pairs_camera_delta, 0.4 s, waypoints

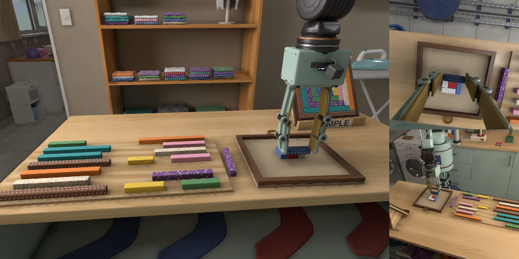R 276 36 669, 0 92 40, -100 2 -4, 68. Base. Camera 371, 0 -92 -40

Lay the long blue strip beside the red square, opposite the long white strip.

position x=+0 y=+6 z=+4 rotation rx=+0.0 ry=+0.1 rz=-0.4 grip=-8 | base forward=+0 left=+0 turn_left=+0.0
